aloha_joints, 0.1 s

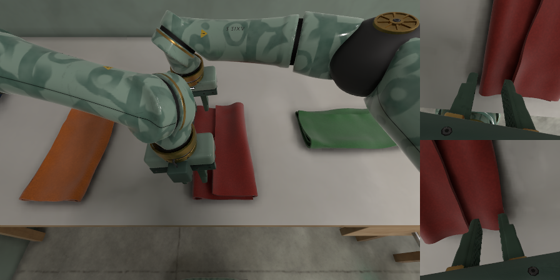R joints 108 -2 -100 70 -130 104 40, 584 27 850, 19 -14 -97, 3 99 -14, 22. L joints 111 25 -101 128 112 -86 128, 373 34 852, 1 -15 -99, 0 -99 15, 32. Torso joints 203. Base. Head 0 54. Camera 201 1 1225, 58 0 -81, 0 -100 0
[1.939, 0.435, -1.757, 2.236, 1.954, -1.493, 2.235, 0.29, 1.879, -0.029, -1.744, 1.217, -2.261, 1.810, 0.704, 0.20, 0.203, 0.000, 0.000, 0.000, -0.001, 0.948]

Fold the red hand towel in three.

[1.957, 0.365, -1.768, 2.190, 1.984, -1.510, 2.260, 0.37, 1.875, 0.030, -1.729, 1.279, -2.261, 1.789, 0.713, 0.37, 0.203, 0.000, 0.000, 0.000, -0.001, 0.950]
